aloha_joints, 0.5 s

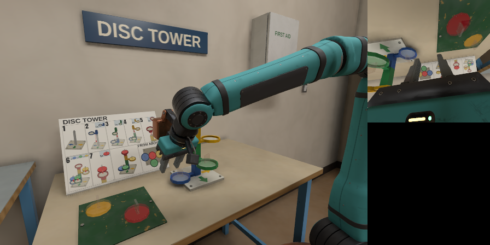R joints -78 -9 117 -32 60 73, 273 510 135, 50 15 -86, -31 95 -1, 42. Camera -235 631 369, 93 -31 -18, -32 -95 -2
[-1.361, -0.160, 2.046, -0.554, 1.041, 1.277, 0.38]

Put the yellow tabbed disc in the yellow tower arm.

[-1.396, 0.150, 1.760, -0.525, 1.089, 1.397, 0.38]
